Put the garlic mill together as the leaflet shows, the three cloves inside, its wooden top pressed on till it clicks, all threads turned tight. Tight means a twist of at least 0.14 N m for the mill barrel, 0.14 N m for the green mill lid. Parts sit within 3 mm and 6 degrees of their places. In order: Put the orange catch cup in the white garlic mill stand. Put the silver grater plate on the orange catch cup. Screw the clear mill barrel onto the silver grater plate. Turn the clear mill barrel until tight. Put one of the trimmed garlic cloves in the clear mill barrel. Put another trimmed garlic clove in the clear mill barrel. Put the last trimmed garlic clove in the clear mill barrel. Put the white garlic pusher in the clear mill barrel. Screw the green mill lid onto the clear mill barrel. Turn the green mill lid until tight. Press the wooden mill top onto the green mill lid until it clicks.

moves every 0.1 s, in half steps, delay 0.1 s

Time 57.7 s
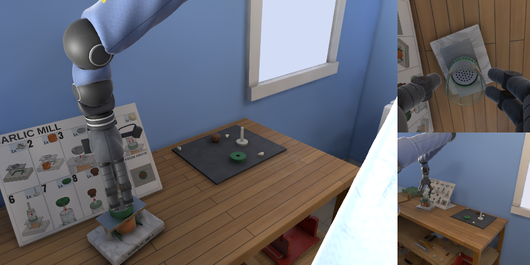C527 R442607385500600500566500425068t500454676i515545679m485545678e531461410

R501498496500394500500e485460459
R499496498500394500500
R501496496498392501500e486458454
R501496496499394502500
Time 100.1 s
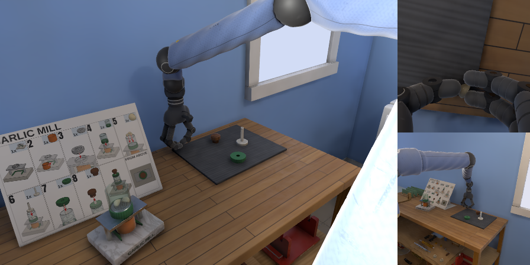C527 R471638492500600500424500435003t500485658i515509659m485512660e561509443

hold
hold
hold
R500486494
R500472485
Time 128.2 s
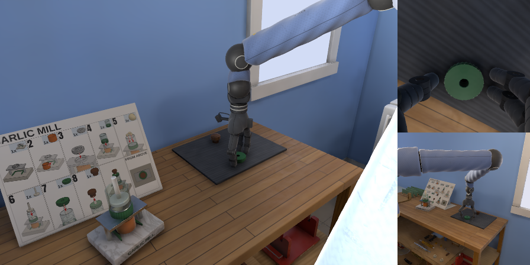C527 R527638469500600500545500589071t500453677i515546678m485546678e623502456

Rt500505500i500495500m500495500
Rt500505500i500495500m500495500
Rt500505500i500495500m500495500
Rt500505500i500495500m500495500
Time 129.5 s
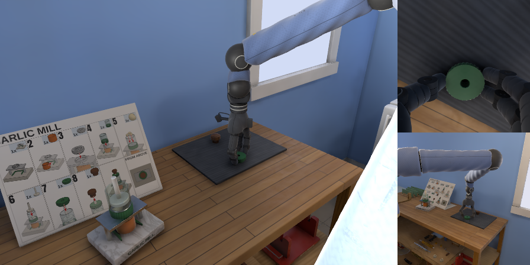C527 R527638469500600500545500589050t500464677i515537678m485536678e623502456

R499492498
R499486498
R499478496
R499472496
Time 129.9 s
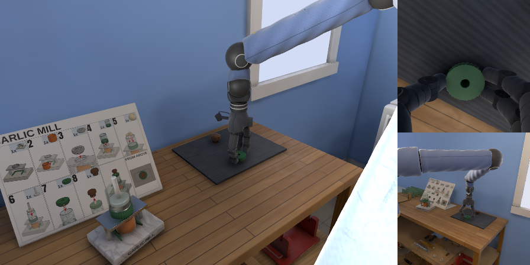C527 R527636469500600500545500589050t500464677i515537678m485535678e624501455

R498474499
R497482497
R499492496
hold
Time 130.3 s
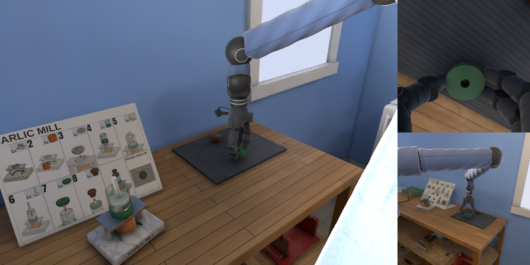C527 R527632470500600500545500589050t500464677i515537678m485535678e624499455

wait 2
R497488495
R494478491
R487464481e493482498
R475454469e482476496
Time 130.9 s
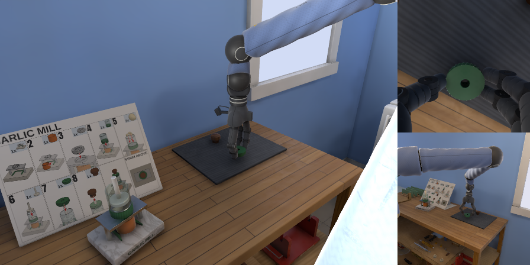C527 R527630469500600500545500589050t500464677i515537678m485535678e624497455

R455440448e472466495
R439430427
R428428416
R426434410
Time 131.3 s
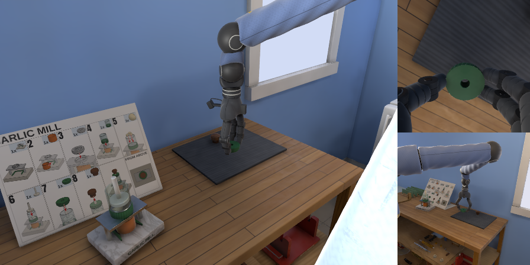C527 R515615455500600500545500589049t500464677i515537678m485535678e615489454

R424440411500502500500
R427444412e424450479
R426448408e416436471
R423448407e418450472
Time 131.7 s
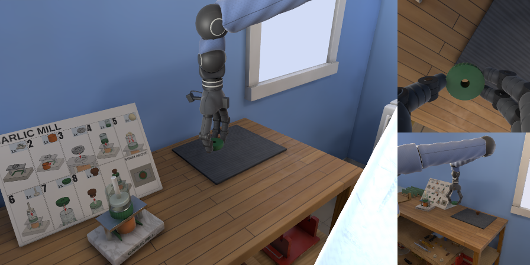C527 R499604436500600501546499589049t500464677i515537678m485535678e599478449

R423454407e421474476
R421458407e419484474
R421462407e418488472
R421464405e414488467
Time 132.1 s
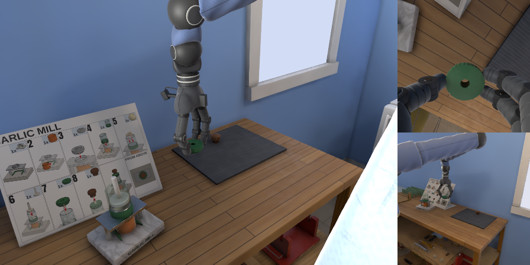C527 R484596419500600501546499589049t500464677i515537678m485535678e581473443

R420468402e412490464
R420472402e409484456
R418476402e407460440
R423482405498502501500e411466439
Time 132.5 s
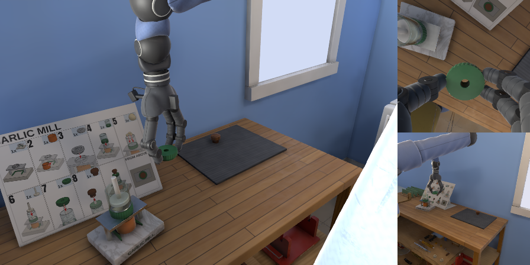C527 R467590399500600501546499589049t500464677i515537678m485535678e560467433

R430486415
R443492428
R457496449
R472496464
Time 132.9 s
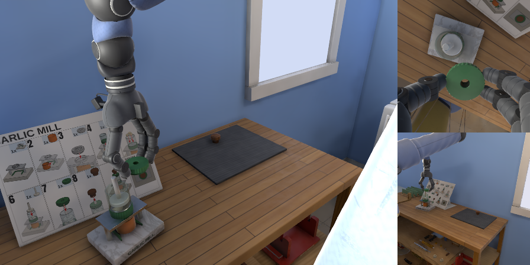C527 R452588382501600500547500589049t500464677i515537678m485535678e546465424

R486496479
hold
hold
hold
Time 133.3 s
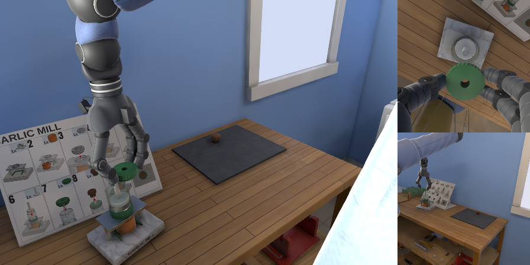C527 R451588380500600500546500589049t500464677i515537678m485535678e544466422

hold
R499498498
R496498499
R488500503
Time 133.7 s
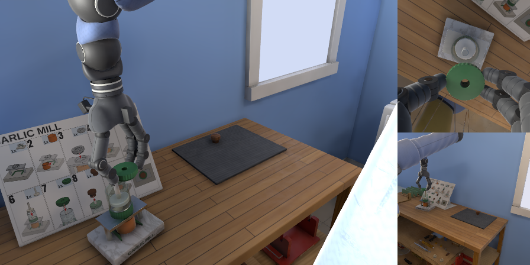C527 R450588380500600500546500589049t500464677i515537678m485535678e544466422

R479502508
R470504510
R466506511
R470508510
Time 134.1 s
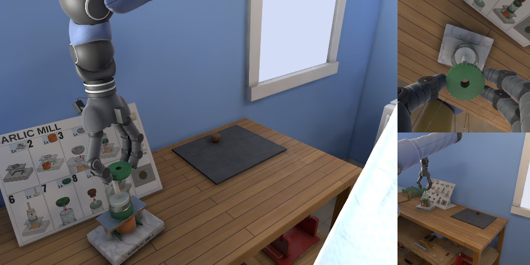C527 R444589383500600499546500589049t500464677i515537678m485535678e541467420

R479508508
R488510503
R496510501
R500510500502500501500
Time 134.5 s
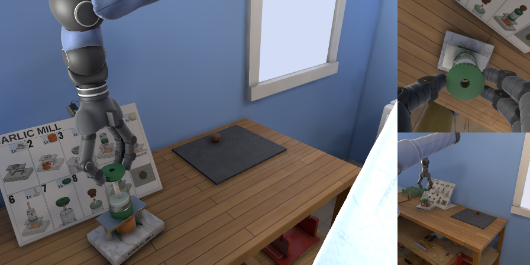C527 R441592384500600499546500589049t500464677i515537678m485535678e538469419

R499506498
R499504496
R499502498
hold
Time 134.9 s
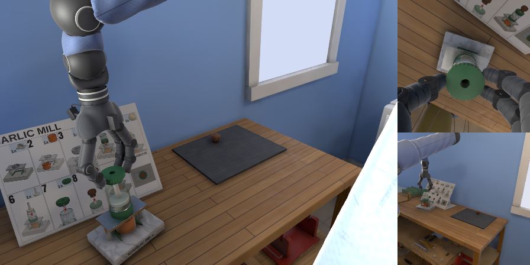C527 R441593384500600500546500589049t500464677i515537678m485535678e538470419

hold
hold
R501500498
R501502498
R501508498
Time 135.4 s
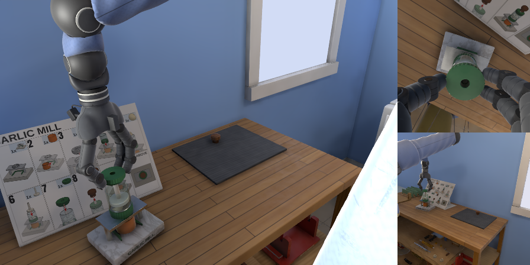C527 R441594384500600500546500589049t500464677i515537678m485535678e538470420

R504514499
R504520499
R501520498
R501518498
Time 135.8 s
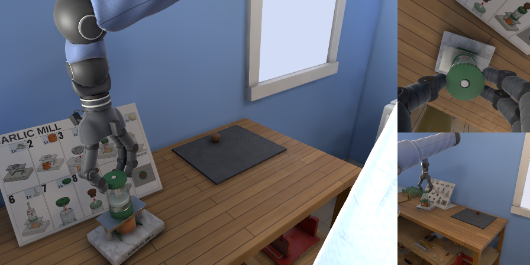C527 R442598384500600500546500589049t500464677i515537678m485535678e537473420

R501514498
R501510498
hold
hold
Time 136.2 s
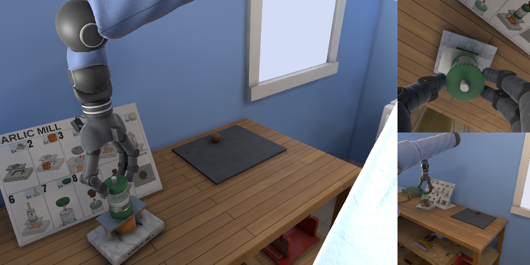C527 R442600384500600500546500589049t500464677i515536678m485535678e537474420

R499502498500516500500
R500502500500536500500
R500500500500564500500
R498500501500588500500
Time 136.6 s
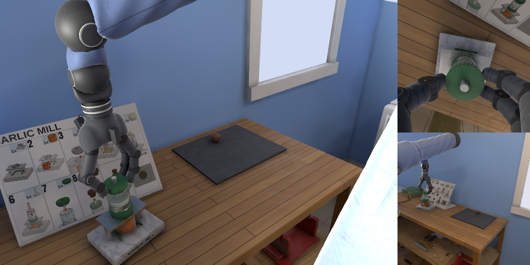C527 R442600384500600501567500574049t500464677i515536678m485535678e537477422

R498500501500602500500
R499500502500604500500
R499500502500604500500e504540514
R501500502500602500500
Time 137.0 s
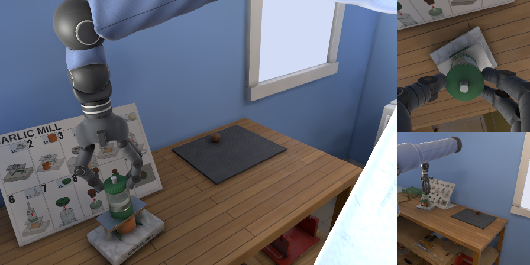C527 R441600384500600500600500509049t500464677i515536678m485535678e538486425

R501500502502602499500
R501500502500604500500
R501500504500602500500
R503502503500596500500e502520506
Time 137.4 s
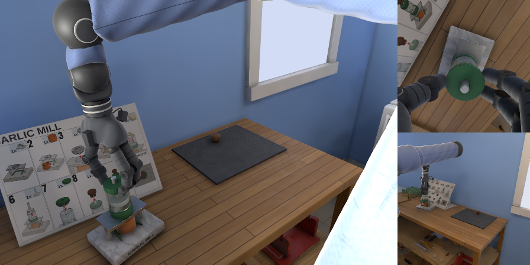C527 R441600385500600499580499440049t500464676i515536678m485536678e539494427

R502500501502592499500t500511497m500489497e499490498
R502500501502596499500
R502500501502600499500e504522507
R503500503500600500500e502500501
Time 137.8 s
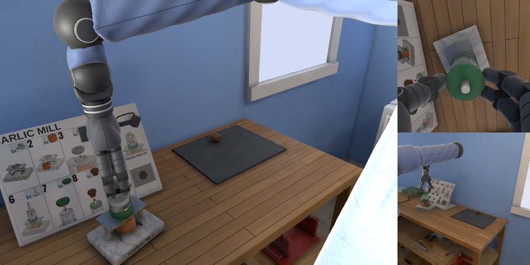C527 R442600385500600500522500403049t500464676i515537678m485536678e539495428

R504500501500594500500e502490499
R504500501502590499500
R504500501500592500500e503506503
R504500499500592500500e502492499
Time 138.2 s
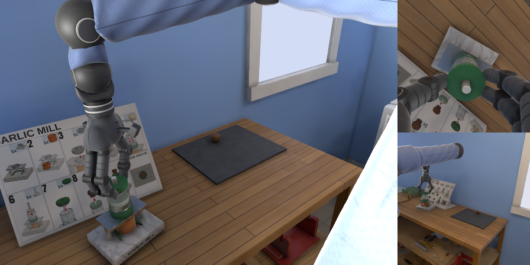C527 R442600385500600499449499414049t500465676i515537678m485536678e539494428

R504500499502590499500
R504500499502590499500
R502500499500590500500e500498500
R504500499500590500500e499488498
